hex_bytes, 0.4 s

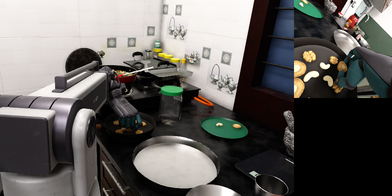R -44 444 808, 7 100 -6, 78 -9 -62, 10, tips 17 26 104, 18 69 106, 7 33 72, -8 29 66, -17 31 59. Base. Camera 1319, 2 35 94, 100 -5 0

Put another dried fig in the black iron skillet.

7D77EE8477F17FA835E167FA7C48097F58488138008008008027F28187EC7FF7F4800800800
